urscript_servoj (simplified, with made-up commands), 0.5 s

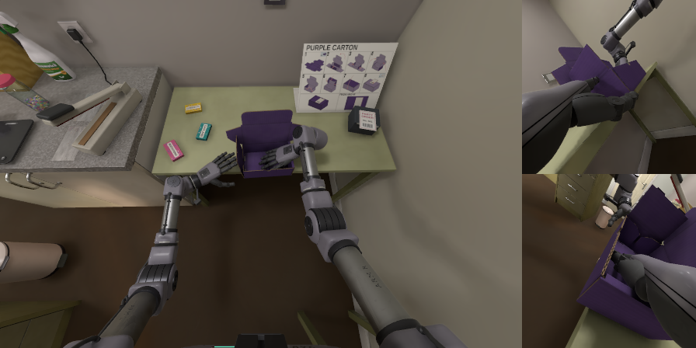R joints 41 -7 54 29 -93 -83, 587 -104 772, -2 -4 -100, 0 100 -4, 29, tips 54 105 74, 30 143 97, 5 155 100, -20 145 97, -44 123 85. L joints 12 13 80 88 -61 -81, 553 153 768, 36 -55 -75, -41 63 -66, 82, tips 77 -54 101, 31 -149 90, 5 -155 101, -20 -144 97, -44 -122 85. Torso joints 421. Base. Head 0 66. Camera 220 0 1511, 41 0 -91, 0 -100 0
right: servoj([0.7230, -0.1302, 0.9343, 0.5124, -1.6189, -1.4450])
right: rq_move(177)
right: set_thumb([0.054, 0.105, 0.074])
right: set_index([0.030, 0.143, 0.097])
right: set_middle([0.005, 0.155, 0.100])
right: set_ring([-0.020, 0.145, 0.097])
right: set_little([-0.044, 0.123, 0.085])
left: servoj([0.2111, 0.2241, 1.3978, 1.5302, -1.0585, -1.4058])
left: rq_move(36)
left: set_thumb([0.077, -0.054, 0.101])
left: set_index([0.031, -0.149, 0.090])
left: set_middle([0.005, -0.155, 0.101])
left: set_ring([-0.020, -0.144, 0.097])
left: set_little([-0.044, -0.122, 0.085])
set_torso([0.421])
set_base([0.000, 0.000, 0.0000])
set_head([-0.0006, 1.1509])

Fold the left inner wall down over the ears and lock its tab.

right: servoj([0.7201, -0.1495, 0.9043, 0.4178, -1.6050, -1.4287])
right: rq_move(214)
right: set_thumb([0.059, 0.103, 0.074])
right: set_middle([0.005, 0.125, 0.123])
right: set_little([-0.044, 0.124, 0.084])
left: servoj([0.2096, 0.2075, 1.4393, 1.6061, -1.0448, -1.4151])
left: rq_move(38)
left: set_index([0.031, -0.149, 0.088])
left: set_middle([0.005, -0.157, 0.098])
left: set_ring([-0.020, -0.145, 0.097])
left: set_little([-0.045, -0.122, 0.086])
set_torso([0.420])
